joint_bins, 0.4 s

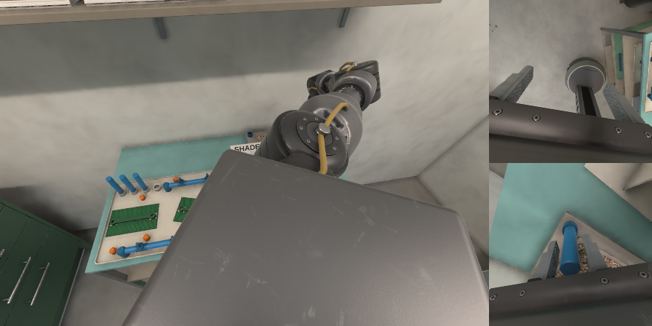R joints 109 111 -141 53 -59 14 -127, 28 -822 99, 0 1 -100, 25 97 0, 38. L joints 125 38 -126 101 -73 24 148, 529 332 391, 0 0 -100, 0 -100 0, 110. Torso joints 928. Base. Head -70 51. Camera 77 -72 759, 22 -59 -78, -94 -34 0

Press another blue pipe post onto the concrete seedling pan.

86 133 187 149 108 121 132 87 128 128 128 128 128 128 128 255 128 128 128 128 128 128
